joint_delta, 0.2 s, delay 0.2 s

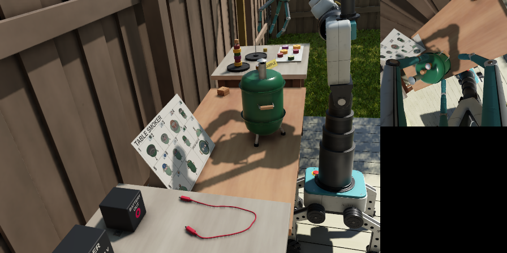R joints 144 47 -89 127 -59 86 55, 323 -64 1188, 34 17 -93, -82 -44 -37, 89, tips 0 -51 199, 44 25 199, -44 25 199. Torso joints 301. Base. Camera 124 1516 1578, 35 -81 -47, -94 -32 -14

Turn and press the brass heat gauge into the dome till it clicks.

done
